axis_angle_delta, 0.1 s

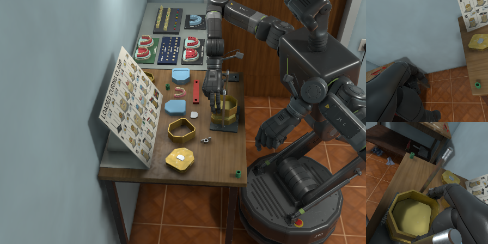R 375 -122 88, -13 14 -98, 62 79 3, 88, tips 15 -2 125, 24 100 126, 6 101 126, -10 42 56, -22 42 51. L 401 289 262, 1 0 -100, -100 0 -1, 40, tips 15 -9 125, 15 -85 125, 6 -44 74, -10 -41 67, -21 -39 60. Base. Camera 947 1007 1219, -24 -67 -70, -93 37 -3

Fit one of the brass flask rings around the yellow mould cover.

right position: 0.0 0.0 -0.5; rotation: 0.48 0.86 -0.17 0.1; gripper: 7.3; thumb: 0.2 4.1 -0.3; index: -0.2 -2.1 0.2; middle: 0.0 -2.1 -0.1; ring: 0.0 0.0 0.1; little: 0.0 0.0 0.0
left position: 0.0 0.0 0.0; gripper: 4.0; thumb: 0.0 0.0 0.0; index: 0.0 0.0 0.0; middle: 0.0 0.0 0.0; ring: 0.0 0.0 0.0; little: 0.0 0.0 0.0
base: 0.0 0.0 0.0
